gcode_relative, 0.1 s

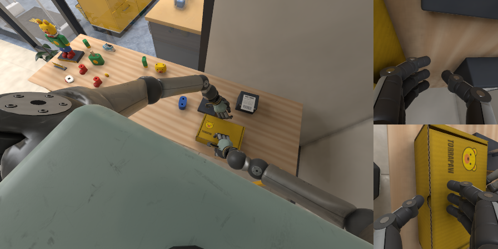R 405 -5 87, 44 37 -82, 84 14 52, 37, tips 0 -28 145, 23 27 147, 0 27 147, -23 25 146. L 620 8 64, 20 -58 -79, 98 18 11, 18, tips 0 19 145, 23 -17 147, 0 -17 146, -23 -17 146. Base. Camera 109 28 849, 37 20 -91, 47 -88 0

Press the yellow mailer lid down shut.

T1 G91 G1 X-0.2 Y0.0 Z-1.8 A0.0 B0.0 C0.0 S37.5
T2 G91 G1 X-0.4 Y0.0 Z0.3 A0.0 B0.0 C0.0 S18.6
